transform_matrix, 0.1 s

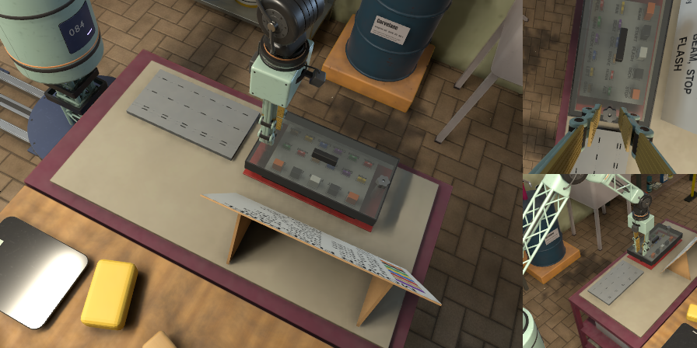R 839 -147 968, 0 1 -100, 3 -100 -1, 38. Base. Camera 1022 -716 1800, -16 47 -87, 89 44 8
matrix: 0.999 0.034 0.005 0.839 0.034 -0.999 0.008 -0.147 0.005 -0.008 -1.000 0.968; gripper: 0.038
base: 0.000 0.000 0.000

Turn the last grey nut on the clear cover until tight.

matrix: 1.000 -0.001 -0.001 0.839 -0.001 -1.000 0.001 -0.146 -0.001 -0.001 -1.000 0.968
